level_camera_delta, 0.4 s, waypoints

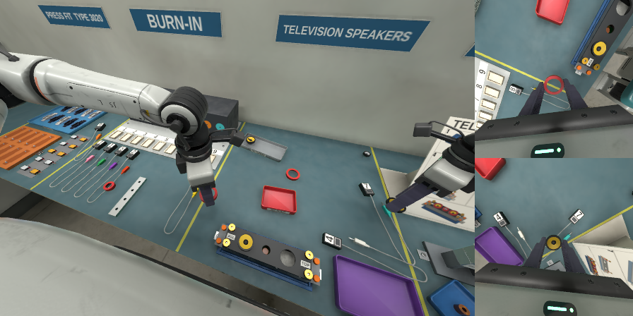R 437 396 201, 0 100 0, 86 0 51, 41. L -83 397 230, 0 100 1, 26 0 -96, 50. Base. Camera 498, 0 74 67, 100 0 0

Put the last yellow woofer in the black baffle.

R500500500500500500498 L500495500500500500494 B499500501
